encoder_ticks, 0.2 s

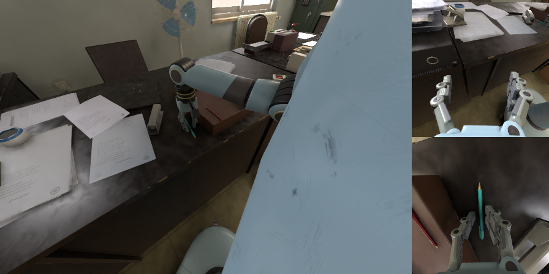R joints 4 28 92 28 -95 36, 388 -411 14, 0 0 -100, 57 82 0, 23. L joints -9 37 86 -79 52 -80, 434 324 62, 55 -68 -49, -76 -65 6, 104. Torso joints 493. Camera 111 -69 420, 34 -58 -74, -87 -50 0
2092,2366,3097,2367,971,2454,23,1948,2470,3025,1145,2641,1134,104,493

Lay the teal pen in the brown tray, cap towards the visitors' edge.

2093,2359,3083,2359,983,2447,23,1949,2470,3025,1143,2642,1136,104,493
